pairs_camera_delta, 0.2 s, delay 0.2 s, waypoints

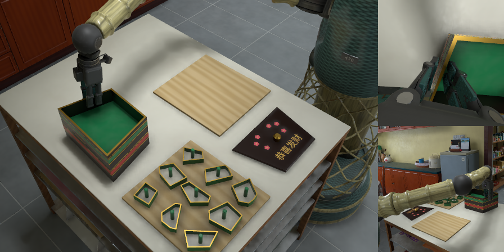R -324 -93 1331, -11 71 70, 52 64 -57, 23. Base. Camera 1049, 0 -67 -74

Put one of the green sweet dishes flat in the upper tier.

position x=+8 y=-48 z=-64 rotation rx=-0.7 ry=+1.0 rz=-0.1 grip=+52 | base forward=-1 left=+0 turn_left=+0.0
